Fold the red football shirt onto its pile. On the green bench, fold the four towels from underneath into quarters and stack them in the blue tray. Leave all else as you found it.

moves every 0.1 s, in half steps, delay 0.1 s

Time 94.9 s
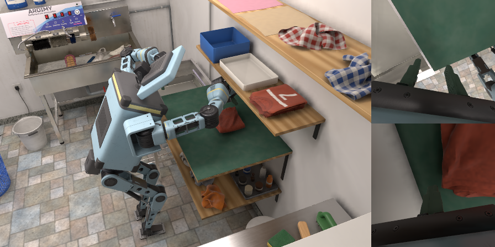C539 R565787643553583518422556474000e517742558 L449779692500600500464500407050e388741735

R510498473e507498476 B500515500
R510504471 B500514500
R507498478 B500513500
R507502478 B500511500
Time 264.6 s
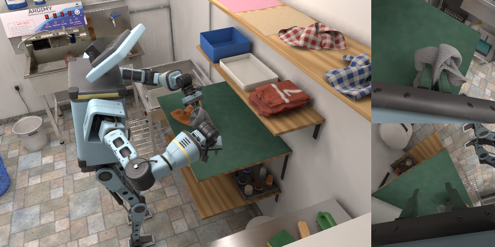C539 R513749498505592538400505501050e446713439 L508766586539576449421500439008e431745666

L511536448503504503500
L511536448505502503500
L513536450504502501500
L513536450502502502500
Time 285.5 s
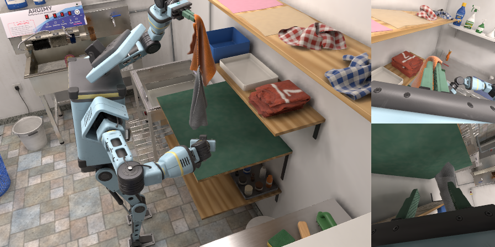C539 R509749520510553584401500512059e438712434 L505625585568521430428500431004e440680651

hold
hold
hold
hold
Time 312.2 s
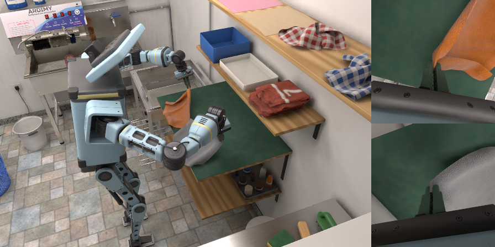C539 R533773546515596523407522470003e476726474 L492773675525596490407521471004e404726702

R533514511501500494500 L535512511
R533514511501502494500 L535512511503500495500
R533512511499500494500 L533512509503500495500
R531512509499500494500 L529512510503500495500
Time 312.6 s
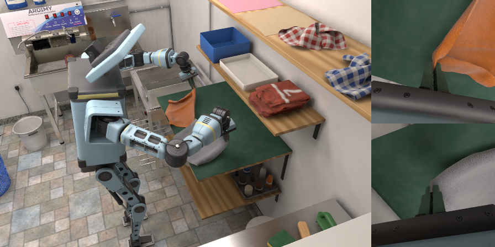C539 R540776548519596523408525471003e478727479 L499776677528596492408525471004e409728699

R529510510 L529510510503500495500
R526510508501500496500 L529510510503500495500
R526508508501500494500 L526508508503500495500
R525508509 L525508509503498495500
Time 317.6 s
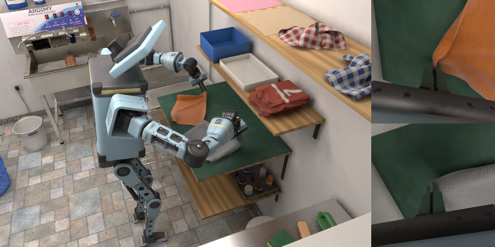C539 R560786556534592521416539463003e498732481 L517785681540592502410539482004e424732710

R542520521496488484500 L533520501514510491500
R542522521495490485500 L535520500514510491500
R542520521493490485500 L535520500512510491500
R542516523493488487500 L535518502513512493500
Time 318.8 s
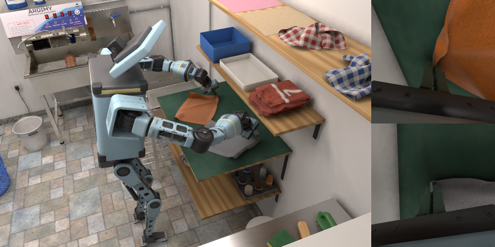C539 R587796571551584517439549438003e505736508 L539797682551584516414549516004e439737698

L504500501
hold
hold
R500500500
R500500500498500500511 L502502500500500500511
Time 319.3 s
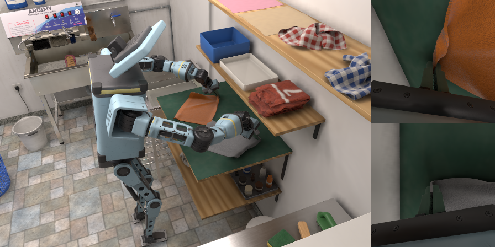C539 R587797572552584517440550437003e505737509 L540797682552584517415549517004e440738697

R503498503 L504500499
R506494507500498500516 L508496498500502500511
R508494508 L510492498
R508494508500500500511 L512494497500500500510
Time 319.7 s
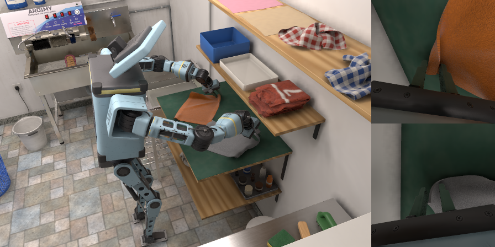C539 R588796572552584517440549437025e505736511 L541796682552584516415549518026e441737697

R508494508 L512494497
R508492508 L512494497
R513494511503500493500 L518494500501500496500
R516494517504500489500 L529496500504500491500
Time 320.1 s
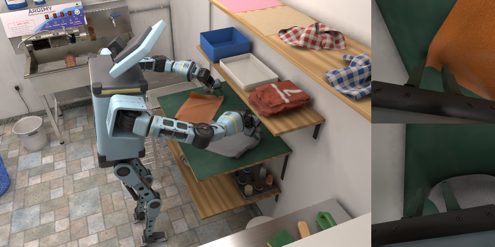C539 R590795574552584517441550437036e506735514 L544795681552584516415550517036e443737695

R518498518505500487500 L534496498504500489500
R521496520505500485500 L537496500503500487500
R519496520505500485500 L535496500503500487500
R518494518505500485503 L533496499504500489503
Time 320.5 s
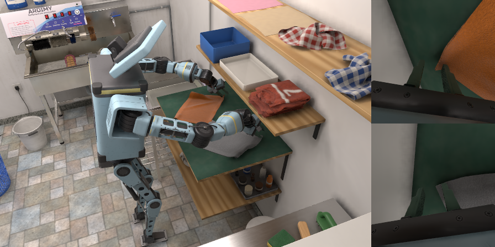C539 R594794578561577519446558439036e505736516 L552794681559579518420556519036e446738692

R510482508505500487500 L518480496504500489500
R502470498504500489500e503490475 L501462496502500491500
R498474492e503488477 L495468497
Re502494491 L498488498502500498500
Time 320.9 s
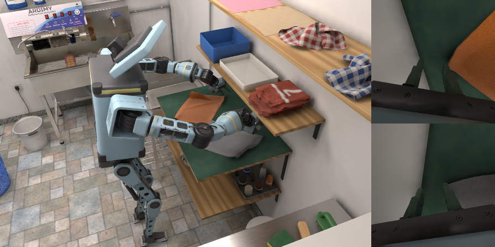C539 R596789580567571522452564440039e505736515 L555789680565574520424561520039e446737691

R500504500500500500500
hold
hold
hold
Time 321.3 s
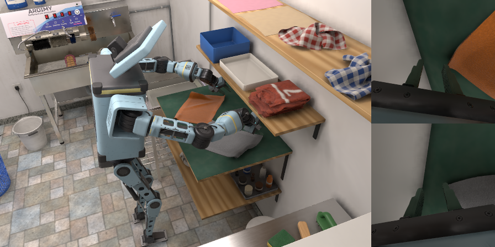C539 R596789580568570522452565441039e506736514 L555788680565573520424562521039e446737692

hold
hold
R493494495500500500504 L488490492500498500504e496490509
R486488491500500498507 L474482483498496500507
R471486480497498503500 L458478466493494504500
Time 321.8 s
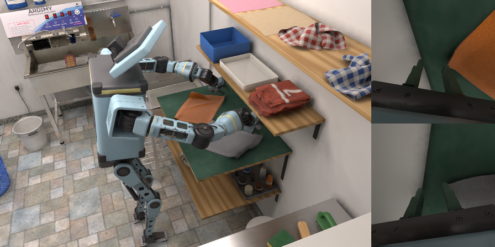C539 R595789579568570522452564440041e506736513 L553788680565574521424561520041e446736693

R457492475494496508500 L442486452488490509504
R455494471494496508500 L437486449486486509500
R453494472494496510506 L437486447484484510504
R453494472492496510500 L439488446484486512500
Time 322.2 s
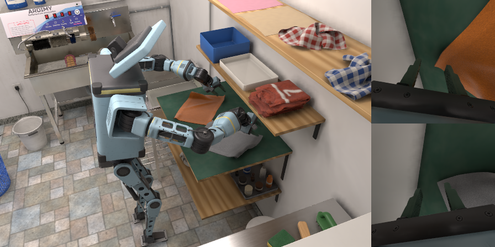C539 R587786574565573521451561437046e505734503 L542784671560578519420559510050e442736696

R455492471492494510500 L442488443484486512500
R454496469494494510500 L446488441485482514500
R456496469494496512500 L449490438485480516500
R456498469493498516500 L453490435485480516500
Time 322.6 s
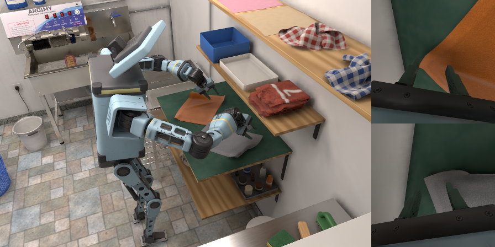C539 R577785568559579519450554432052e503732494 L529781659551584517415552493054e441737697

R458498468492498518503 L456492434485478516500e525500476
R458498466492496518500 L458490434485478516500
R458498466492496520500 L458490434487478517500
R459500464492496520500 L458492432486478518500
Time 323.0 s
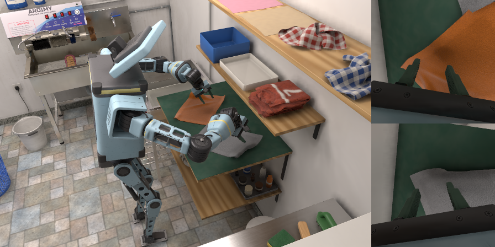C539 R568784561549586516445544429055e501730487 L520779644538591514413541474054e446737692

R459500464492498520500e494482475 L458490432486478518500
R460498466492498520500 L460490431486480518500
R458498466492496518500 L461492429485480516500e525500466
R458498466492496518500 L465496428487480513500e528482471
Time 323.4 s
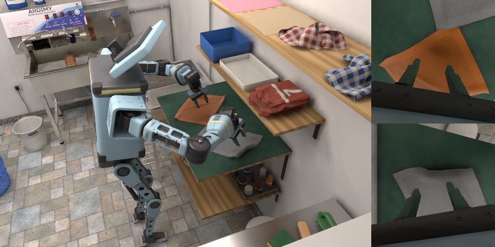C539 R559784553535593511441531425055e500727482 L511777629524597509414526456054e451740684

R460498466494498520500 L469500427489480513500e530476471
R467500473495498515500 L475506424488482511500e526492461
R477498481496498511500 L480508420489482507500e522510452
R488498490497500507500 L482510420489482507500
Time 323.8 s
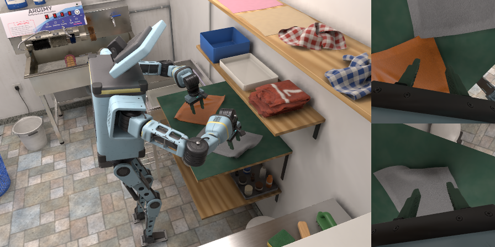C539 R550784547523597508440520423055e498725477 L504777613515599503420514442054e457737677

L484512420489484507500
R500500500 L484510420489484507500
L483512418489482507500
L484510420489484507500
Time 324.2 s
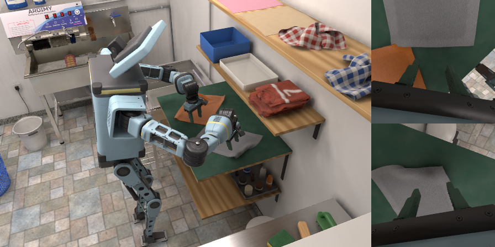C539 R549783545520598507439518422055e498724476 L500779596510599497428505431054e461741664

L484510420489484505500
L485512417489482505500
L486512421491484506500
L487508435493488506500
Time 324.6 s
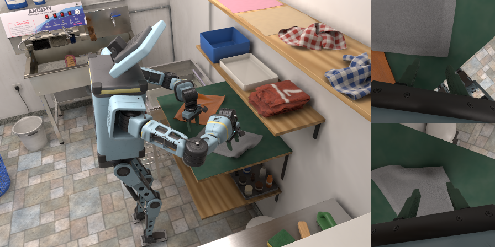C539 R548783545520598506439517422055e498724476 L496781578506599491437497422054e463746651

L490504455495490503500
L495504477496494501500
hold
hold
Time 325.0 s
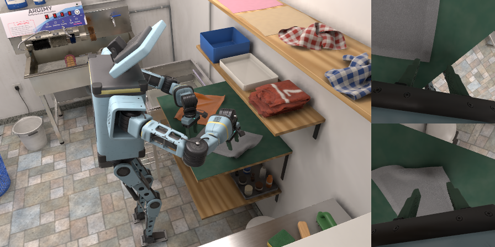C539 R548783545520598507439518422055e498724476 L494783567504599487443492418054e463747643

hold
R500506502498500502500 L502506502502500500500
R501514506497502507500 L505514505504500501500
R503522512498504509500 L508524506509498502500
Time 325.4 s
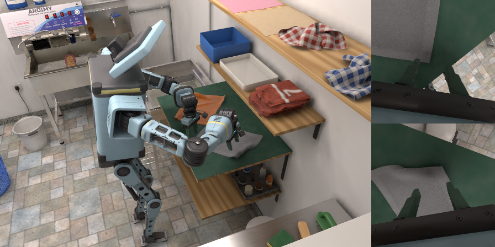C539 R549784546519598506439516422055e498724477 L495784568504599488443493418054e463748643

R505526515496504511500 L510530510511496502500
R505528515497504513500 L510532510513498501500
R504528516497506513500 L510532510513498501500
R504528516496506511500 L510532508511498502500
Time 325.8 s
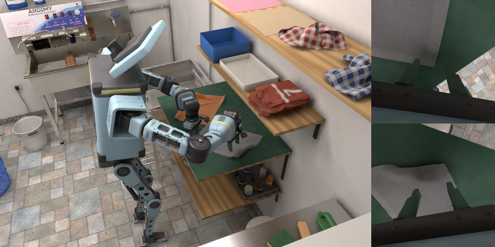C539 R550790549510599503435509424055e501727483 L497790570503600496445499417054e463748641

R504528516496504511500 L508532508511498502500
R503530514498502511500 L508532506508498500500
R503530514497502507500 L505532503
R501526512499500504500 L502528500
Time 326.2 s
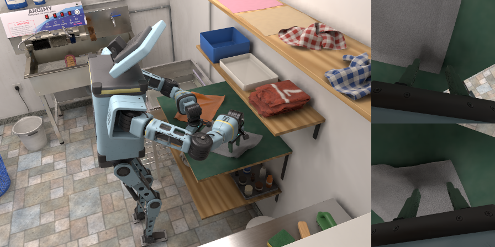C539 R550797552502600501433502426055e503730490 L498797571502600503446504416054e463748638

R500518508498500502500 L500520500
R501510504 L498510500
R500504502500500500497
R500502502500500500496
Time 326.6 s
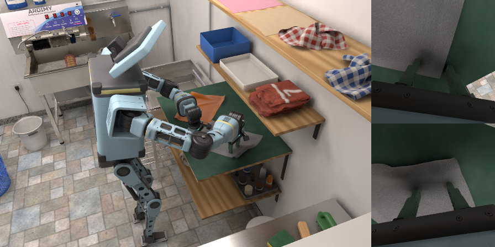C539 R550800553500600500432500426055e503732494 L499800571503600503446504416054e462750638

hold
R500502500500500500503
hold
hold
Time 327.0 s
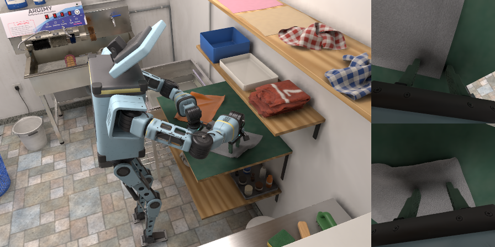C539 R551800553500600500432500426054e503732494 L499801571503600503446504416054e462750638

R495502505 L500504502498500502494
R489502513 L503504505500500502489
R483502516 L504502507
R483502516 L500502502500500500492
R485502516 L503502503
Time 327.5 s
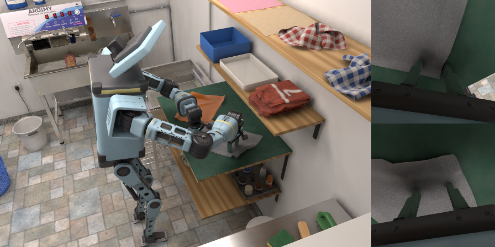C539 R549800555500600500432500426054e503732495 L499801572503600504446505416043e462750638

R483502516 L501502504500500500495e504494507
R483502516 L503502505
R485502516 L504504507500498500494
R484502518 L504502509
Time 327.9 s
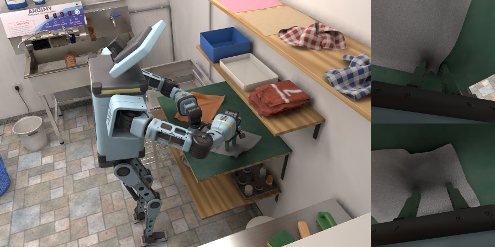C539 R546800558501600500432500427054e504733495 L500800573503600504446505416030e463749639

R483502516 L504502507502500500494
R485502516 L504502509
R483502516 L504502507502500498495
R484502518 L504502509503500497500
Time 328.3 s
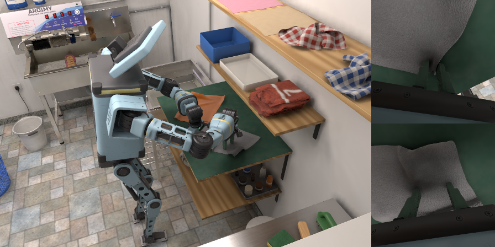C539 R543800561501600500432500427054e504733496 L500800574503600505446506416018e463748639

R484504518e502496508 L504502507503500497493
R484504518 L506502509504500499493
R484502518 L506504507
R483504516 L504504507
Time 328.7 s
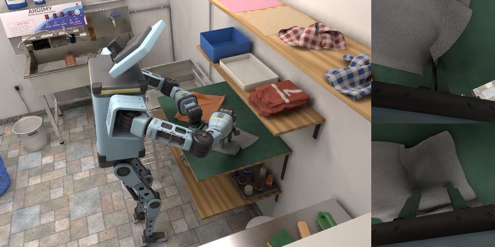C539 R540800564501600500432500427054e504733498 L501800576505600508446509416006e463748640

R485504516 L503502505500498500500
R490502510 L503504505500498500490
hold
hold
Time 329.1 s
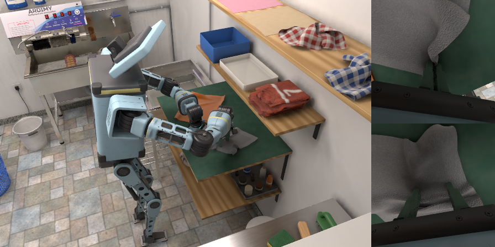C539 R538800567500600500432500427054e504733499 L502800576505600508446509416005e463748640

hold
R498492500500498502500
R499480496500494502500
R505470487500492500500
R512468473500490500500
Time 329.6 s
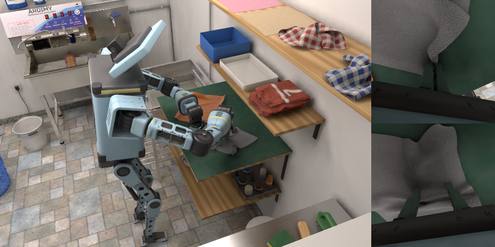C539 R537798567500600500434500425054e504732498 L502800576505600508446509416005e463748640

R516470464500490500500
R517476459500488500500
R517480455500488500500
R519480455500488500500
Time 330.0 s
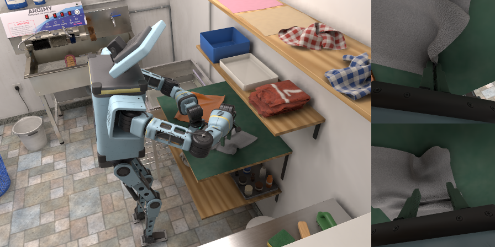C539 R540791560500600500440500420054e504729493 L502800576505600508446509416005e463748640

R516484464500490500500
R513490475500492502500
R505496487
hold
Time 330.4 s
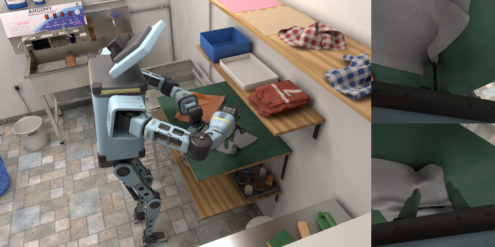C539 R543788552500600500446500416054e502727487 L502800576505600508447509416005e463748640

R500502500
hold
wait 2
R500506500500498498500
R498514500502496498500
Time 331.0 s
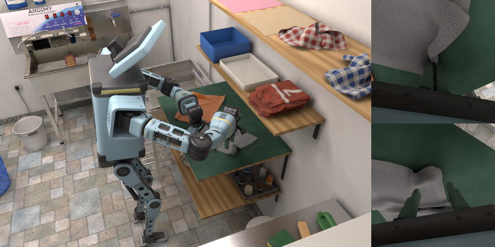C539 R543788551500600500447500415054e502727487 L502800576505600508446509416005e463748640

R496522499502494500500
R494528499502494500500
R494530499504492499500
R496530501504492499500
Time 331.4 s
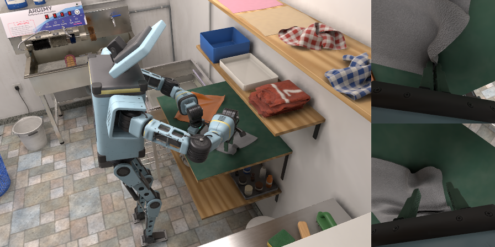C539 R542793551501600501450502413054e501728486 L502800576505600508446509416005e463748640

R498530500502494498500
R496530501
R498524500500498500500
R500516500500500500494
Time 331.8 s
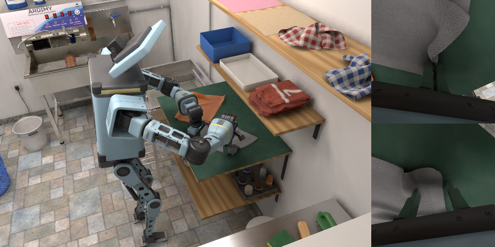C539 R541799551502600503454503411054e500731485 L502800576505600508446509416005e463748640

R502510502500500500500
R503506503500500500494
R503506505e505496503
R503506503500500500493e505496503
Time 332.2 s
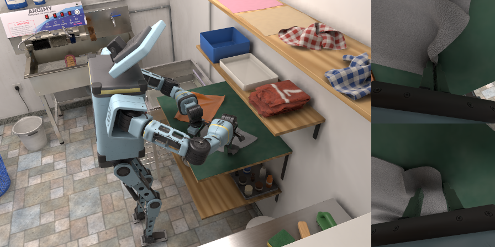C539 R542800552502600503454504411042e500732486 L502800576505600508447509416005e463748640

R503506505
R503504503500500502495
R503504505
R503504505500500500494
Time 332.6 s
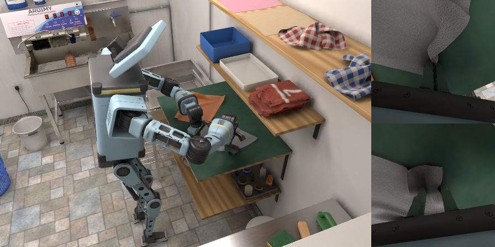C539 R542800553502600505454505411030e501732486 L502800576505600508447509416005e463748640

R504504507502500498500
R503504505502500500494
R504504507502500500500
R503504505502500500495
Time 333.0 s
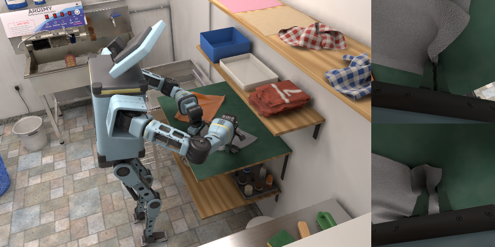C539 R543800554503600506454507411018e501732487 L502800576505600508447509416005e463748640

R504504507503500497500
R504504507503500497493
R507504511502500500494
R504504509
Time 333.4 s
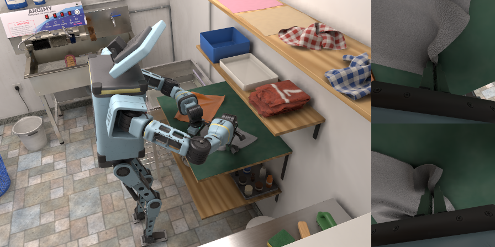C539 R544800555505600508454509412005e501732487 L502800576505600508447509416005e463748640

hold
R503504505
hold
hold
R506498499 L500498502
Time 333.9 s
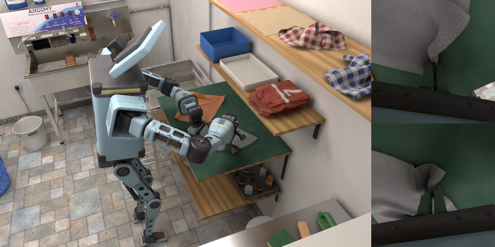C539 R544800556504600508454509412006e501732488 L502800576505600508447509416005e463748640

R508492492 L500492500
R514484480500502498500 L498486498
R517480474500504498500 L497480495498500500500
R518484471500504498500 L497482495
